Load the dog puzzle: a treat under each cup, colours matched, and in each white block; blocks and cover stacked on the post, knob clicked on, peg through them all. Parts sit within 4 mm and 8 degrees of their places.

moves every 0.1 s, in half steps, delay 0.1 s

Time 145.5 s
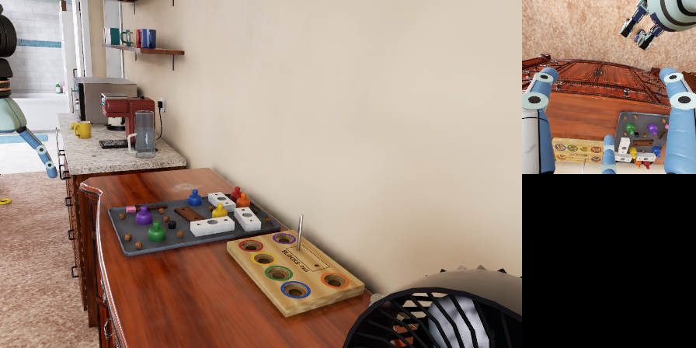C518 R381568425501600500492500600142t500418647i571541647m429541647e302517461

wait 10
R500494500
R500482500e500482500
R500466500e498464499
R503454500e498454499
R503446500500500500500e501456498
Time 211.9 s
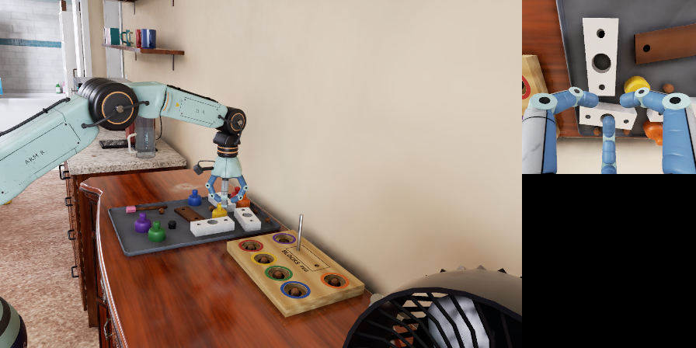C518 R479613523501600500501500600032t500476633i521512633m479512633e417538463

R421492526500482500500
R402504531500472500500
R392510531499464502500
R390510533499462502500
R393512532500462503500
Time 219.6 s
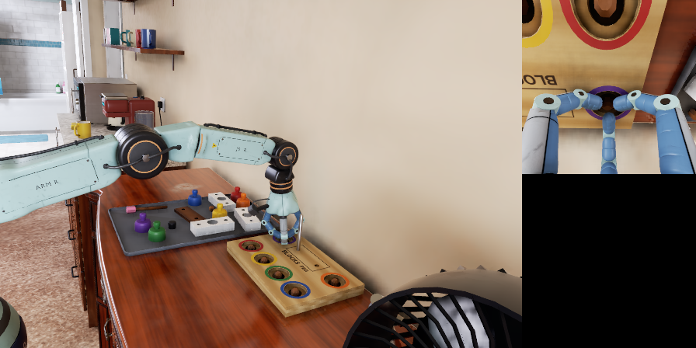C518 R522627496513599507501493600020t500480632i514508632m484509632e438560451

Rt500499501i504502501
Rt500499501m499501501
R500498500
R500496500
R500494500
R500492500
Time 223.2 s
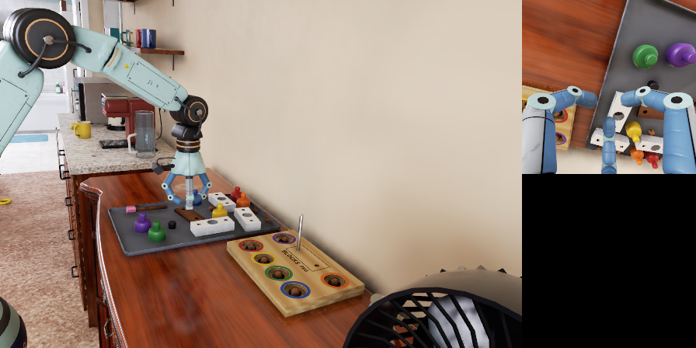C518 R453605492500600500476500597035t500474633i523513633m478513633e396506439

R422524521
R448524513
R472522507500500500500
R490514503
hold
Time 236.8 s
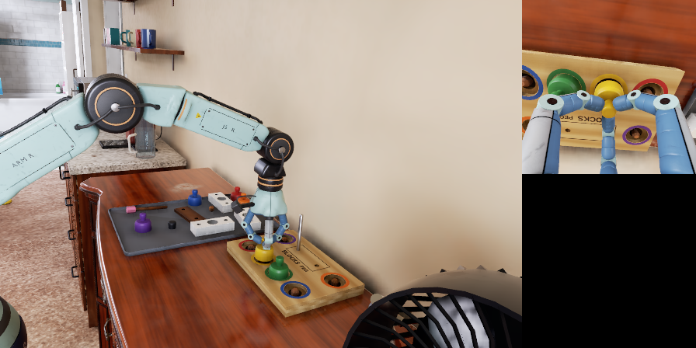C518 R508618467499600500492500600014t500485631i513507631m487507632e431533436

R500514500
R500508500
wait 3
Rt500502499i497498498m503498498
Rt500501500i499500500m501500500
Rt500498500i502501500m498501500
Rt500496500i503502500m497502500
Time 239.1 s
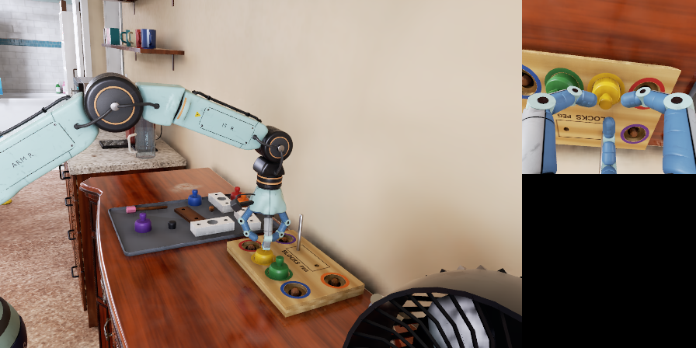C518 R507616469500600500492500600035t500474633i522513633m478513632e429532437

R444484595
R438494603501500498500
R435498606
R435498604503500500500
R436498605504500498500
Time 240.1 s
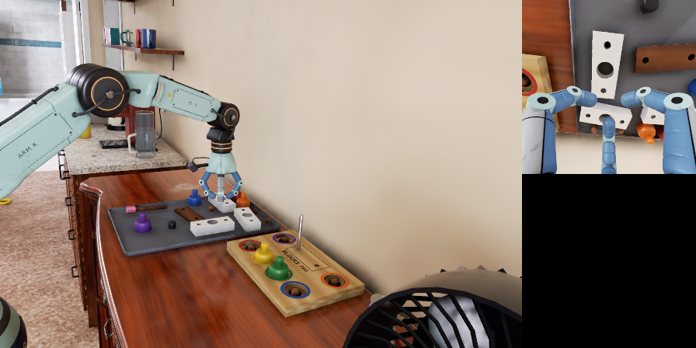C518 R474611523503600501492499600035t500474633i522513633m478513632e413531461

R436498602
R435500604501500498500
R440500600
R447502588503500500500
R457506570503500500500
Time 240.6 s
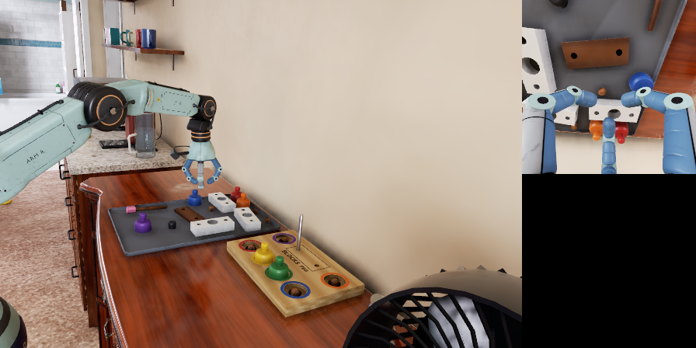C518 R456610551504600503493498600035t500474633i522513633m478513632e406544477

R471512548
R484516528
R494512511
hold
R500500500
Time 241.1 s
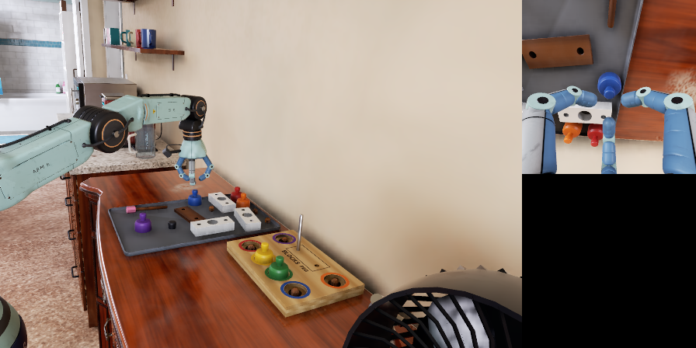C518 R449613563504600504493497600035t500474633i522513633m478513632e404557486

hold
R500504500
R503516502
R505530504
R504540505
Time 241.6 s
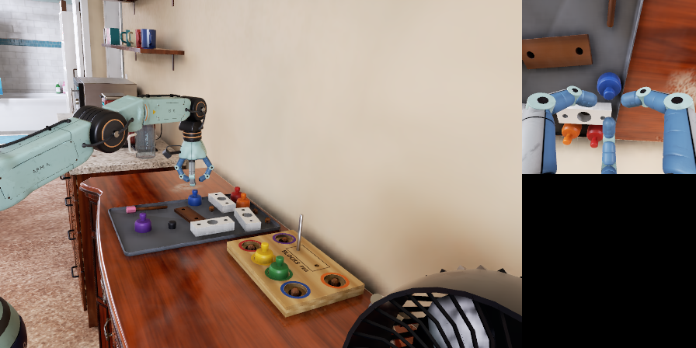C518 R449614563504600504493496600035t500474633i522513633m478513632e404558486

R502540504
R502534501
R501524498
R501512498
R500504500
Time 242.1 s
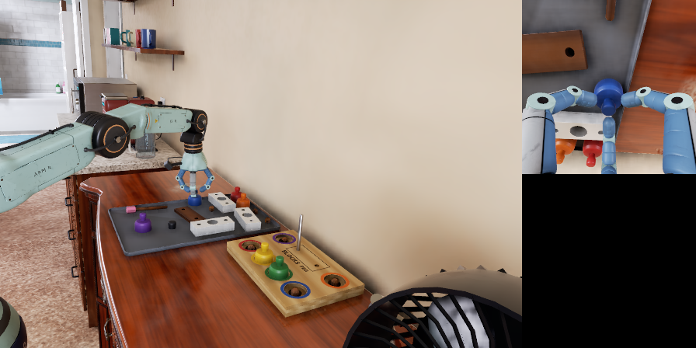C518 R450623564504600504493497600035t500474633i522513633m478513632e404560486

hold
hold
Rt500506500i495497500m505497501
Rt500513500i490494500m510494501
Ri490494500m510494500
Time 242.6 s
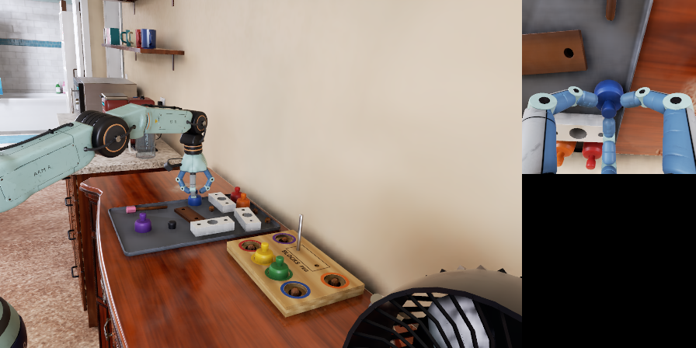C518 R450624564504600504493496600030t500477633i520512633m480511633e404560486

Rt500510500i491494500
Rt500497499i498498499m501499499
Rt500499497i496498496m505497496
Rt500503495i493496493m509495493
Rt500505497i493497495
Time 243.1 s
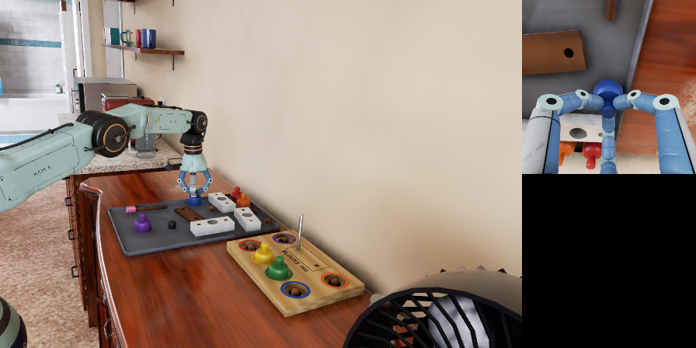C518 R450624564504600504493496600015t500484632i513507632m486507633e404560486

R500498500t500504498i494497496m507497496
R500488500
R500474500
R501454496
R504438488
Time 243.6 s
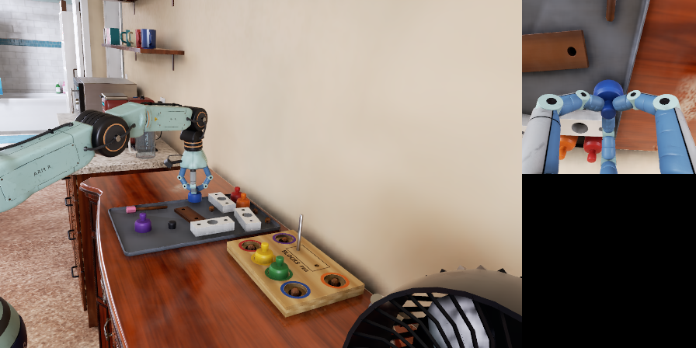C518 R450620564504600504493496600014t500484631i513507632m487507632e404560486

R520426467
R538426443
R550452420
R559480402500502500500
R559494394m507496495
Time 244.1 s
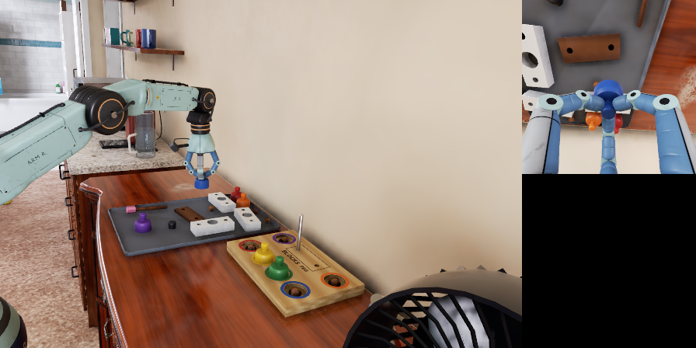C518 R459604549504600504493496600014t500484631i513507632m487507632e407544477

R560498397498504499500t500505498i493496496m508495495
R560500397t500505497i492495495m510495494
R562500394500504500500t500506497i491495494m510495494
R561498396500504500500
R561498396499504502500
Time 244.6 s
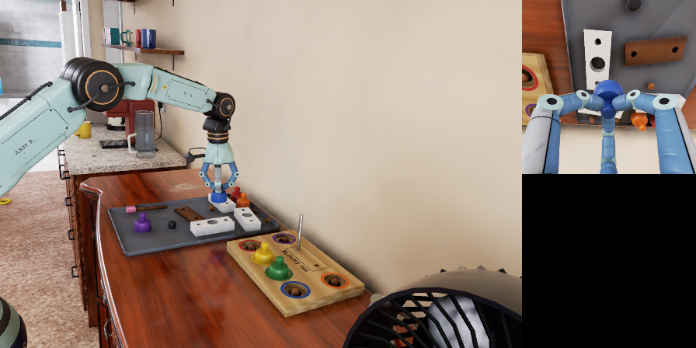C518 R476604520505600505496496600013t500484631i513506632m487507632e412528459

R560500397497504500500m509494494
R561500396498504499500
R561500396500504500500
R561498396500504500500
R560500397498504499500
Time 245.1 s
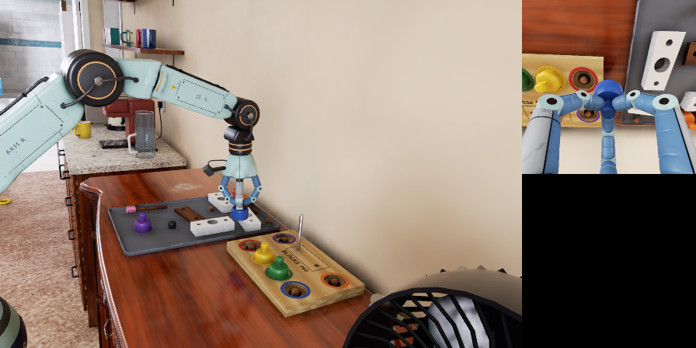C518 R492604491505600504500496600013t500485631i513506632m487506632e417523445

R561500396498504499500
R562500397500504500500
R561500396500504500500
R561500396498504499500
R560502397
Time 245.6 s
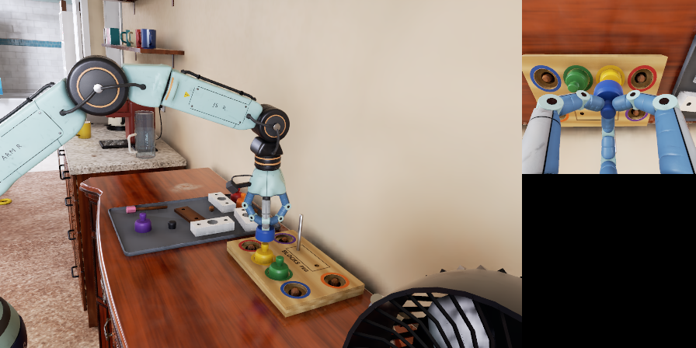C518 R509604463505600504503496600013t500485631i513506632m487506632e425525433

R560504397500502500500
R558510403500502500500
R546526422498502499500
R532538444498502499500
R517540470
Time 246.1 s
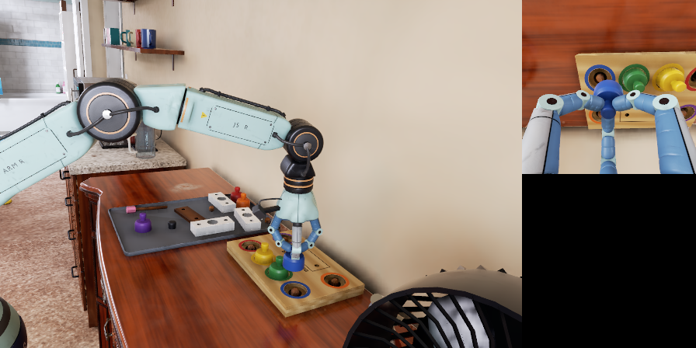C518 R523608438505600504505496600013t500485631i513506632m487506632e435534422

R504534491
R500520500
hold
hold
hold
R497516500
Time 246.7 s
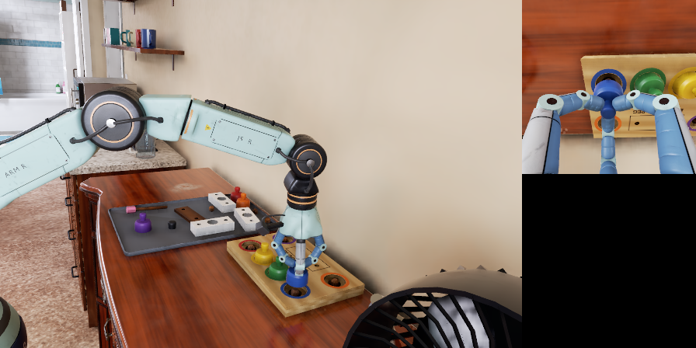C518 R525614435505600503505496600013t500485631i513506632m487506632e437537421

R497532500
R497534500499500502500
R500524500
R500514500
hold
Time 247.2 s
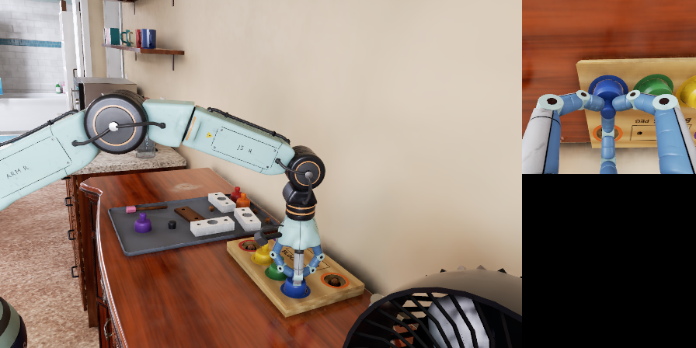C518 R525620435505600503505497600013t500485631i513506632m487506632e438539421

hold
hold
Rt500503498i496497497m505497497
Rt500500501i499500500m501500500
Rt500498500i502501500m498501500
Rt500496500i503502500m497502500
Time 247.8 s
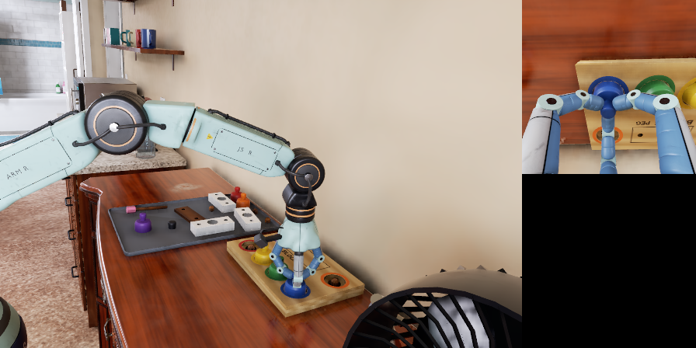C518 R525621435505600503505497600015t500484632i514507632m486507633e438539421

Rt500491499i508505499m492505499
Rt500492500i508505500
Rt500496500i505504500m495504500
Rt500499501i502502501
hold
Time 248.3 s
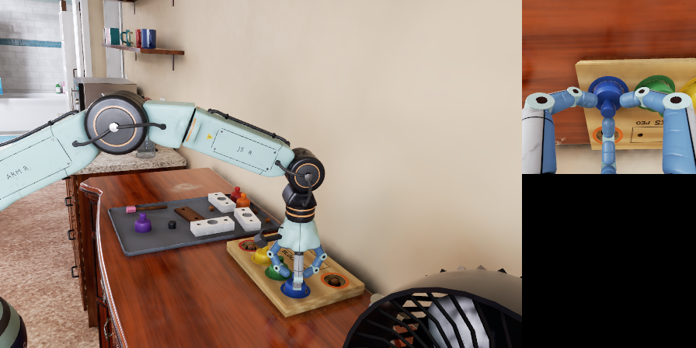C518 R525621435505600503505497600034t500475632i522512632m478512632e438539421

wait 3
R500488500t500499500i501500500
R496474502
R479464514
R459460532
R432468551501498498500
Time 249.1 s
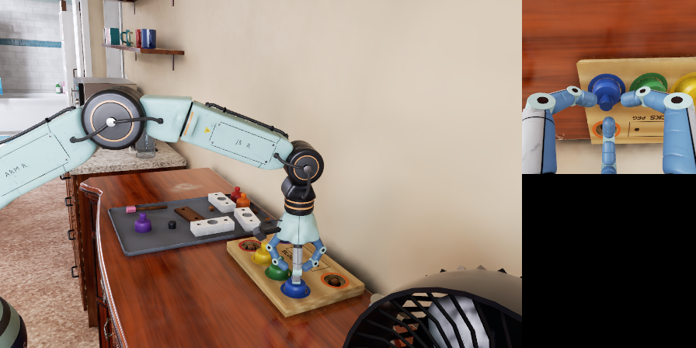C518 R523616436505600503505497600035t500474633i523513633m478512632e436536422

R409482564501496498500
R402492571501494498500
R400496573501494498500
R399498572501494498500
R400498570501492498500
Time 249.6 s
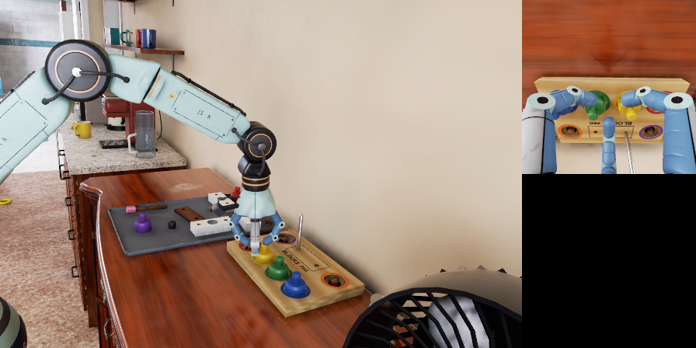C518 R499612454507600504502496600035t500474633i523513633m478512632e419517427

R400496573503492500500
R399496574503492500500
R400498573502492497500
R400498573502492497500
R398496573504492498500
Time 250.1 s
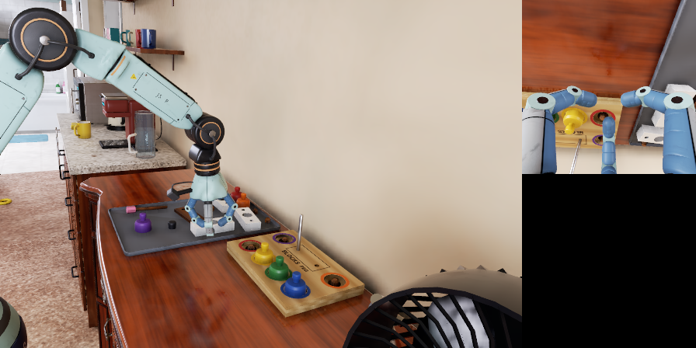C518 R472611473510599506494495600035t500474633i523513633m478512632e402506432

R399498572503492500500
R400498573501492498500
R403498572501494498500
R400498573503494500500
R403500570503494500500
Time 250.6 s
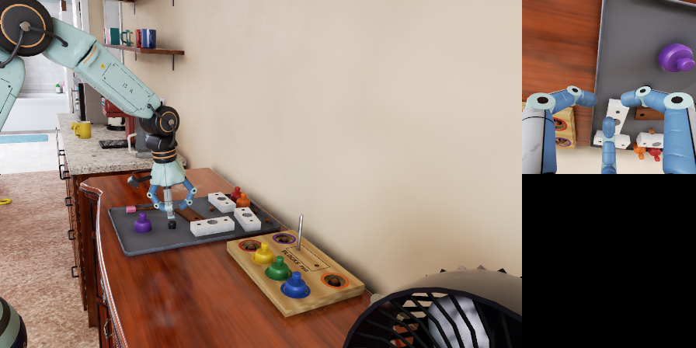C518 R444610494512599508487494599035t500474633i523513633m478512632e388501435

R414500561501496498500
R430504550501496498500
R454512535
R474516521
R490512507
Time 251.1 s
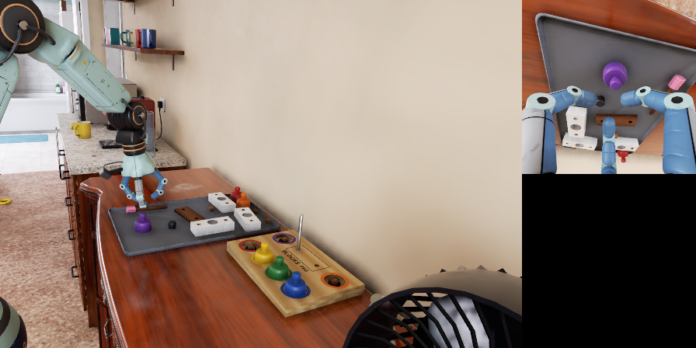C518 R423612509514599510483493598035t500474633i523513633m478512632e382501440

hold
R500500500
hold
R500502500
R500518500
R498532499
